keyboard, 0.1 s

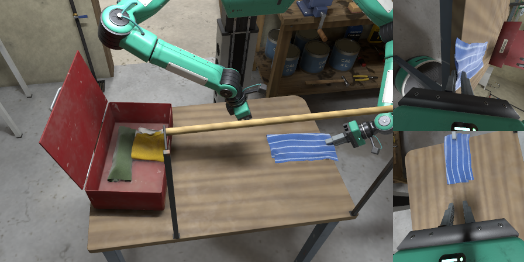R 184 915 812, 42 91 6, 14 0 -99, 22. L 526 1082 839, -83 56 0, -56 -83 1, 12. Base. Camera 1091, 0 77 64, 100 0 0

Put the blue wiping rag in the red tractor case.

L> d1 f1 x4
